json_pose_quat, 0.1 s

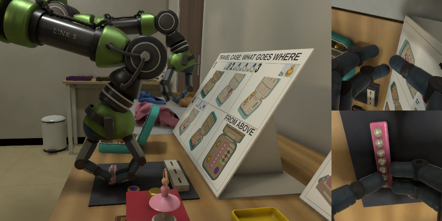R 511 -195 812, 5 0 -100, 96 26 5, 6, tips 0 -12 128, 12 11 130, -12 12 130. L 607 165 922, -17 -25 -96, 94 26 -23, 5, tips 0 12 145, 12 -18 147, -12 -2 143. Base. Camera 633 -632 1040, -6 98 -20, 100 7 3
{"right": {"position": [0.511, -0.195, 0.812], "rotation": [0.020, 0.608, 0.793, 0.018], "gripper": 0.006, "thumb": [0.000, -0.012, 0.128], "index": [0.012, 0.011, 0.130], "middle": [-0.012, 0.012, 0.130]}, "left": {"position": [0.607, 0.165, 0.922], "rotation": [0.007, 0.591, 0.793, -0.150], "gripper": 0.005, "thumb": [0.000, 0.012, 0.145], "index": [0.012, -0.018, 0.147], "middle": [-0.012, -0.002, 0.143]}, "base": [0.000, 0.000, 0.000]}

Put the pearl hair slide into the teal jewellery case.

{"right": {"position": [0.496, -0.196, 0.840], "rotation": [0.084, 0.605, 0.789, 0.071], "gripper": 0.000, "thumb": [0.000, -0.004, 0.122], "index": [0.012, 0.007, 0.127], "middle": [-0.012, 0.008, 0.129]}, "left": {"position": [0.607, 0.165, 0.923], "middle": [-0.012, -0.003, 0.143]}}
